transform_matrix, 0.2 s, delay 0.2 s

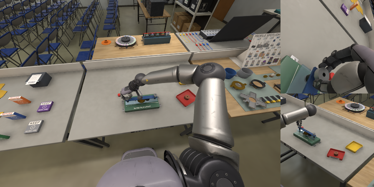R 474 32 904, 0 -1 -100, 18 98 -1, 18, tips 12 23 104, 20 53 105, 5 55 105, -8 36 47. Base. Head -8 55. Camera 121 -11 1451, 57 -8 -82, -14 -99 0
matrix: -0.984 0.178 0.004 0.474 0.178 0.984 -0.013 0.032 -0.007 -0.012 -1.000 0.904; gripper: 0.018; thumb: 0.012 0.023 0.104; index: 0.020 0.053 0.105; middle: 0.005 0.055 0.105; ring: -0.008 0.036 0.047
base: 0.000 0.000 0.000
head: -0.138 0.960

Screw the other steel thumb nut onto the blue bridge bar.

matrix: -0.969 0.246 0.004 0.474 0.246 0.969 -0.004 0.032 -0.005 -0.003 -1.000 0.902; gripper: 0.031; thumb: 0.011 0.015 0.104; index: 0.020 0.062 0.105; middle: 0.005 0.062 0.105; ring: -0.008 0.035 0.049
head: -0.137 0.958
